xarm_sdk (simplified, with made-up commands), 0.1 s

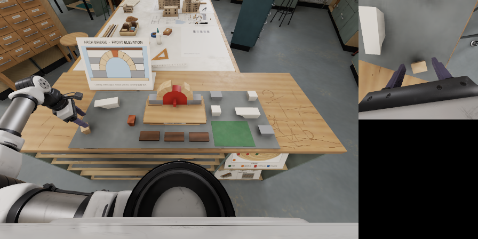R 618 459 99, 9 -15 -98, -86 -51 0, 68. Base. Head 0 55. Camera 242 0 633, 57 0 -82, 0 -100 0
arm.set_servo_cartesian([618.2, 459.3, 98.7, -179.9, -10.1, -59.3])
arm.set_gripper_position(526)
base.move(0.0, 0.0, 0.0)
head.move(0.0, 54.9)

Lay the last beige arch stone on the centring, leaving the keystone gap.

arm.set_servo_cartesian([607.2, 484.3, 80.7, -179.9, -10.1, -57.8])
base.move(0.1, 0.0, 0.0)
